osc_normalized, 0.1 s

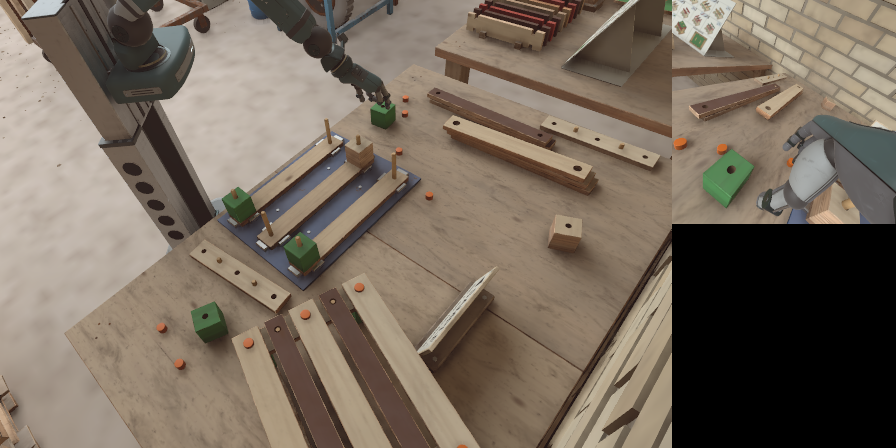R 718 -125 972, 16 23 -96, 84 -55 1, 46, tips 15 5 125, 15 89 126, 6 44 74. Base. Camera 711 -1186 1738, -10 63 -77, 99 1 -12

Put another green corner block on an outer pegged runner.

[0.043, 0.100, -0.025, 0.012, -0.007, 0.022, 0.04, 0.000, 0.000, 0.000, 0.000, 0.000, 0.000, 0.000, 0.000, 0.000, 0.000, 0.000, 0.000]
